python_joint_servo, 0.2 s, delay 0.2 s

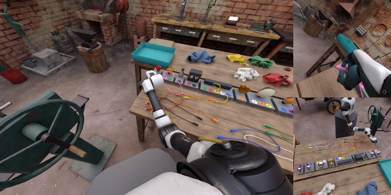R joints 30 6 87 -8 -53 8, 656 -305 858, 37 -14 -92, 91 -12 39, 2, tips 18 34 106, 18 57 108, 6 45 63, -10 43 56, -22 42 51. Torso joints 297. Base. Camera 100 -34 1391, 57 -27 -77, -39 -92 3
arm.servo_j([0.516, 0.097, 1.510, -0.131, -0.922, 0.146])
arm.gripper.move(0.002)
arm.move_thumb(0.018, 0.034, 0.106)
arm.move_index(0.018, 0.057, 0.108)
arm.move_middle(0.006, 0.045, 0.063)
arm.move_ring(-0.010, 0.043, 0.056)
arm.move_little(-0.022, 0.042, 0.051)
torso.move(0.297)
base.move(0.000, 0.000, 0.000)

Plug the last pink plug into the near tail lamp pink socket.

arm.servo_j([0.621, 0.129, 1.337, 0.023, -0.729, -0.499])
arm.gripper.move(0.000)
arm.move_thumb(0.019, 0.046, 0.100)
arm.move_index(0.020, 0.045, 0.101)
